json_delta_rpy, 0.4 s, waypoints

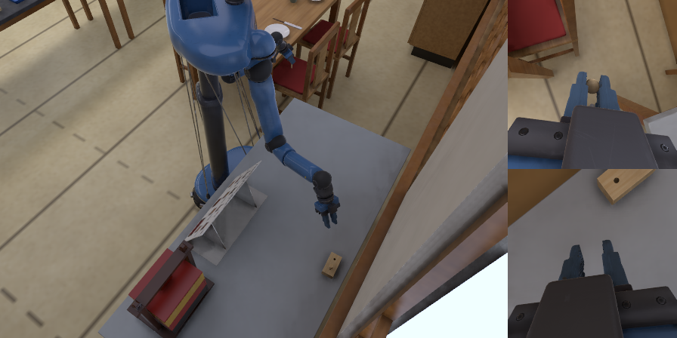R 290 -739 113, 16 -46 -87, -94 -34 0, 27. L 405 325 130, 51 15 -85, 29 -96 0, 16. Base. Camera -179 -1375 1531, 12 57 -82, 98 -20 0

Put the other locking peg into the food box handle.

{"right": {"position": {"x": -48.3, "y": -152.6, "z": -20.2}, "rotation": {"roll": -0.5, "pitch": -0.5, "yaw": -10.2}}, "left": {"grip": 0.00}, "base": {"forward": 0.0, "left": -0.1, "turn_left": 0.0}}
